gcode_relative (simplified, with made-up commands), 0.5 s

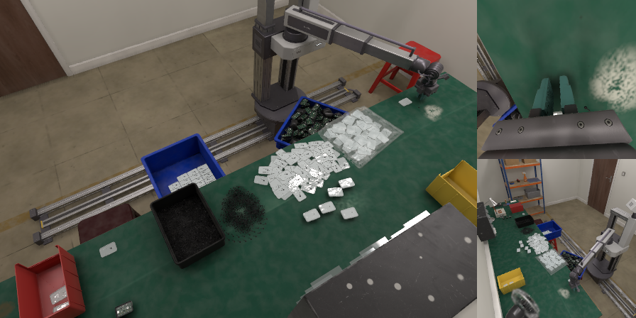R 798 317 772, 1 21 -98, 100 -4 0, 15. Base. Camera 1360 -1136 1917, -51 27 -82, 50 87 -3

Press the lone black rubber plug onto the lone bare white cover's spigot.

G91 G1 X12.4 Y-18.0 Z0.0 A-0.1 B0.1 C15.7 S14.6
